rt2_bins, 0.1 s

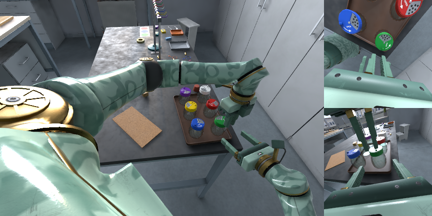R 535 113 73, 33 90 -27, 94 -35 -1, 82. L 544 157 121, -1 -5 -100, 96 -29 0, 15. Camera 117 59 582, 46 51 -73, 74 -67 0

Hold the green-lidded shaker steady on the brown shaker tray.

0 128 129 127 128 128 128 65 128 129 126 130 128 130 220
